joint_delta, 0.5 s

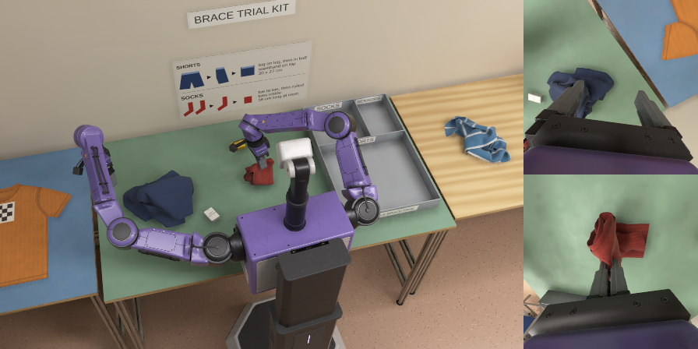R joints 123 7 54 84 103 96 -71, 477 -33 91, -15 -17 -97, 97 14 -18, 8. L joints 110 71 92 69 -32 -147 3, 493 550 222, 0 0 -100, 82 58 0, 92. Torso joints 645. Base. Camera -767 381 1770, 57 -19 -80, -30 -95 1

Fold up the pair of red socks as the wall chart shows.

R415427472306511614248496 B500500500
